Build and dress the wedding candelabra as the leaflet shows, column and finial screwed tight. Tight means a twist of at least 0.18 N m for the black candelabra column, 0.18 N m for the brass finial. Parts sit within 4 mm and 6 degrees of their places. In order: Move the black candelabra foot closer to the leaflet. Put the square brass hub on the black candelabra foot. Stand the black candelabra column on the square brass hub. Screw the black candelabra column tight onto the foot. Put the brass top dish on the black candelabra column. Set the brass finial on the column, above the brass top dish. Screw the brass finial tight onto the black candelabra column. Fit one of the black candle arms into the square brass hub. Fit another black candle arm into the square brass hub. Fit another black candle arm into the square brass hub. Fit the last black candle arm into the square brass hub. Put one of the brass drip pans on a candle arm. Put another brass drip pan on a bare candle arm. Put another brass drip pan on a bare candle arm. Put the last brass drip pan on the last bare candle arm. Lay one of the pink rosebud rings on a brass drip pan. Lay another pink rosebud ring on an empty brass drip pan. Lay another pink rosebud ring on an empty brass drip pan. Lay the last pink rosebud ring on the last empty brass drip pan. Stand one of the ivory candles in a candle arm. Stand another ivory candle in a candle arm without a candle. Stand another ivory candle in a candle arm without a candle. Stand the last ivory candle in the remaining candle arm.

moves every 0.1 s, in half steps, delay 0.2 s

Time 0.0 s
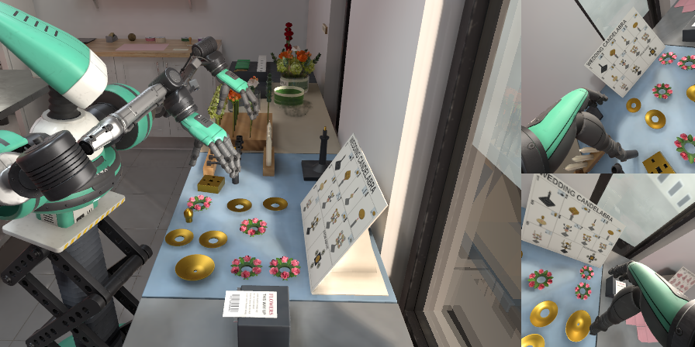C527 R472606477501600500594499466096t515488623i521606624m504606625r487607622l472604602e414572408 L481605565500600500406500535096t515512623i521394624m504394625r487393622l472396602e415612620

hold
R500502500
Re498494499 L500502500e493494501
Re496486498 Le486488502
Re494478499 Le480482504
Re494478499 Le479480503
Re495478497 Le479480503
R500498500e494478499 L500498500e481478502
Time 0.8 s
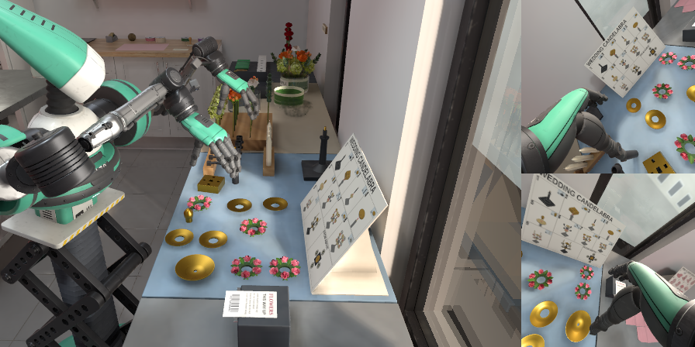C527 R472606477501600500594499466096t515488623i521606624m504606625r487607622l472604602e413570408 L481605565500600500406500535096t515512623i521394624m504394625r487393622l472396602e412610621

Re496484498 L500500500e484482501
Le491490500
hold
hold
hold
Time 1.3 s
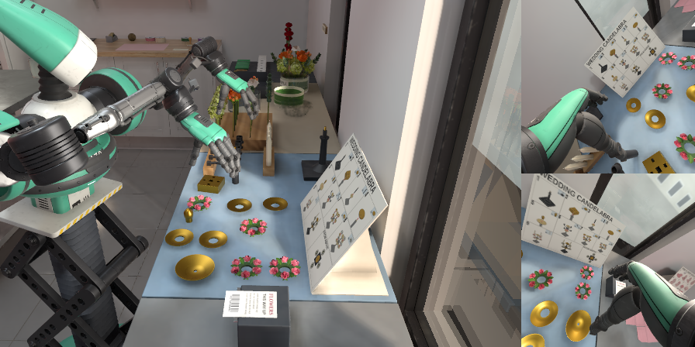C527 R472606477501600500594499466096t515488623i521606624m504606625r487607622l472604602e412565407 L481605565500600500406500535096t515512623i521394624m504394625r487393622l472396602e408605621

hold
hold
hold
L500498500i501500500r500505501
Lm501500500r500528499l501515506
Li502500500m502500500r501560478l505546502
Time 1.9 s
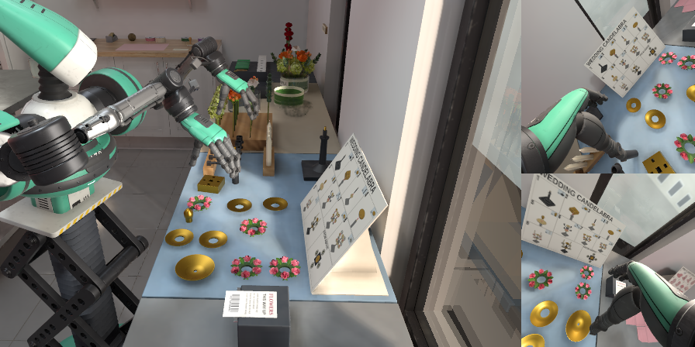C527 R472606477501600500594499466096t515488623i521606624m504606625r487607622l472604602e413565407 L481605565500600500406500535096t515512623i521394624m504394625r487393622l472396602e408605621

Lr502560452l507564478
Lr503536447l506549454
Lr502509465l503521458
Ll500500478
Ll500498493
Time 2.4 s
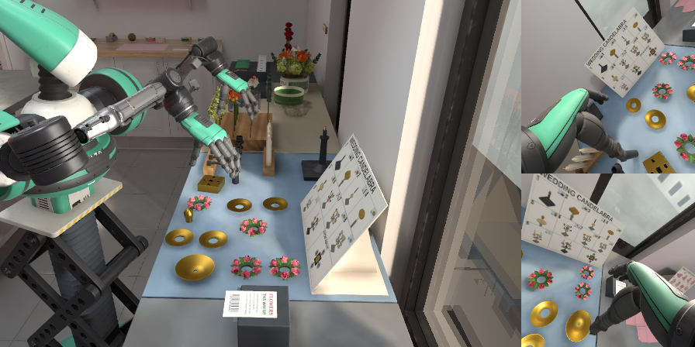C527 R472606477501600500594499466096t515488623i521606624m504606625r487607622l472604602e413565407 L481605565500600500406500535096t515512623i523394624m506394625r490460580l478460584e408605621

Lr500500499
Le510514494
Ll501500499e519526489
Ll501500499e522530486
Le520530486
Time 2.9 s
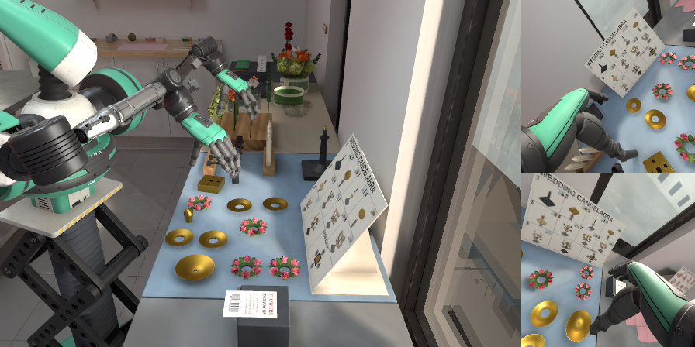C527 R472606477501600500594499466096t515488623i521606624m504606625r487607622l472604602e412565407 L481605565500600500406500535096t515512623i523394624m506394625r490460566l478461561e410608620

Le521530484
Le525532481
R498500499 Le526534479
Le528534476
L500500500e528534474
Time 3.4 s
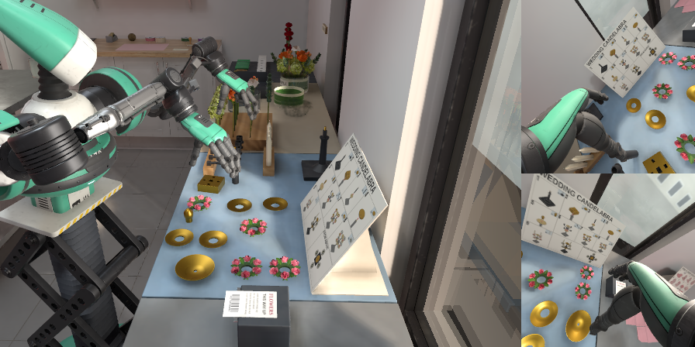C527 R472606477501600500594499466096t515488623i521606624m504606625r487607622l472604602e412565407 L481605565500600500406500535096t515512623i523394624m506394625r490460566l479461560e416616616

Le522526477
hold
hold
L498500499
hold
